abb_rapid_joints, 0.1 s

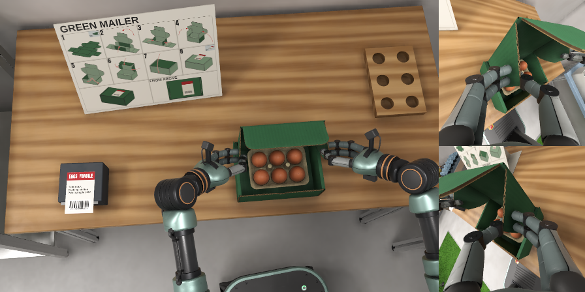R joints -10 8 115 45 -67 80, 486 -133 191, 54 58 -61, 35 -81 -47, 4, tips 0 -12 146, 12 8 146, -12 9 146. L joints 1 4 105 48 -77 68, 511 99 193, 40 -68 -62, -52 -72 46, 4, tips 0 12 147, 12 -9 146, -12 -10 147. Torso joints 850. Base. Camera 215 200 1322, 28 -5 -96, -18 -98 0
T_ROB_R: MoveAbsJ [-9.5,8.3,115.0,44.7,-66.8,79.8], vmax, fine, tool0;
T_ROB_R: g_MoveTo 3.8;
T_ROB_R: Set_thumb [0.0,-12.3,146.2];
T_ROB_R: Set_index [11.5,7.9,146.2];
T_ROB_R: Set_middle [-11.5,9.2,146.2];
T_ROB_L: MoveAbsJ [0.8,4.4,105.0,48.2,-76.7,68.4], vmax, fine, tool0;
T_ROB_L: g_MoveTo 4.0;
T_ROB_L: Set_thumb [0.0,11.9,146.7];
T_ROB_L: Set_index [11.5,-8.6,146.1];
T_ROB_L: Set_middle [-11.5,-9.8,147.1];
Set_torso [849.9];
Set_base [0.0,0.0,0.0];

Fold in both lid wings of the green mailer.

T_ROB_R: MoveAbsJ [-16.0,4.4,114.1,45.6,-58.0,76.9], vmax, fine, tool0;
T_ROB_R: g_MoveTo 0.1;
T_ROB_R: Set_thumb [0.0,5.6,137.4];
T_ROB_R: Set_index [11.5,-4.6,141.6];
T_ROB_R: Set_middle [-11.5,-2.4,141.9];
T_ROB_L: MoveAbsJ [-6.1,3.1,105.4,51.0,-68.3,67.3], vmax, fine, tool0;
T_ROB_L: g_MoveTo 0.0;
T_ROB_L: Set_thumb [0.0,-7.5,137.1];
T_ROB_L: Set_index [11.5,3.3,141.4];
T_ROB_L: Set_middle [-11.5,4.7,141.8];
Set_base [0.1,0.0,0.0];
